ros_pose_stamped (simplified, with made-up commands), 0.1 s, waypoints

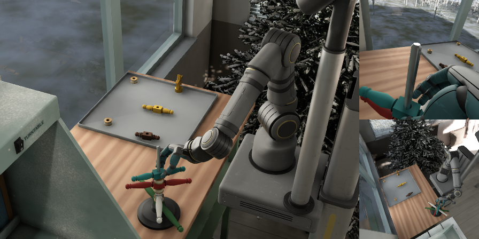R 313 292 174, 42 37 -83, 63 -77 -3, 29, tips 13 19 105, 18 60 105, 3 60 105. Base. Camera -125 1257 1149, 30 -74 -60, -92 -39 2
pose: {position: {x: 0.3125, y: 0.2921, z: 0.1740}, orientation: {x: -0.902, y: -0.319, z: -0.271, w: 0.111}}
gripper: {position: 0.0289}
thumb: {thumb_x: 0.0130, thumb_y: 0.0187, thumb_z: 0.1047}
index: {index_x: 0.0181, index_y: 0.0600, index_z: 0.1054}
middle: {middle_x: 0.0034, middle_y: 0.0604, middle_z: 0.1051}
base: {forward: 0.0000, left: 0.0000, turn_left: 0.000}

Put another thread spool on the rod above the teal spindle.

pose: {position: {x: 0.3075, y: 0.2695, z: 0.1910}, orientation: {x: -0.903, y: -0.316, z: -0.266, w: 0.116}}
gripper: {position: 0.0363}
thumb: {thumb_x: 0.0131, thumb_y: 0.0150, thumb_z: 0.1047}
index: {index_x: 0.0180, index_y: 0.0639, index_z: 0.1054}
middle: {middle_x: 0.0034, middle_y: 0.0642, middle_z: 0.1051}
base: {forward: -0.0004, left: -0.0002, turn_left: 0.000}
